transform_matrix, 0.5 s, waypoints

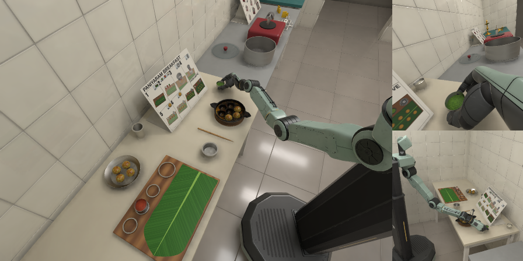R 431 -768 42, 76 -20 -62, -26 -97 0, 29, tips 19 22 149, 19 88 150, 8 53 77, -14 50 69. Base. Camera 536 288 950, 5 -60 -80, -100 -2 -4
matrix: 0.597 -0.257 0.760 0.431 -0.158 -0.966 -0.204 -0.768 0.787 0.002 -0.617 0.042; gripper: 0.029; thumb: 0.019 0.022 0.149; index: 0.019 0.088 0.150; middle: 0.008 0.053 0.077; ring: -0.014 0.050 0.069
base: 0.000 0.000 0.000

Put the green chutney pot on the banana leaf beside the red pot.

matrix: 0.611 -0.172 0.773 0.493 -0.106 -0.985 -0.136 -0.699 0.785 0.001 -0.620 0.064; gripper: 0.015; thumb: 0.020 0.035 0.147; index: 0.021 0.075 0.148; middle: 0.008 0.055 0.075; ring: -0.014 0.051 0.069
